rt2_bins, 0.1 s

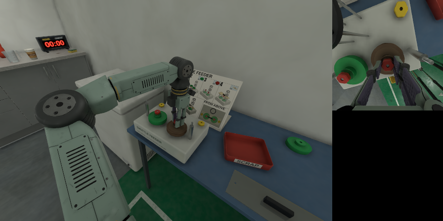R 670 -223 108, 0 1 -100, -97 -24 0, 30. Base. Camera 238 -27 514, 76 -25 -59, -31 -95 0

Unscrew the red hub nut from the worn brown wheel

0 128 128 128 128 128 144 213 128 128 128
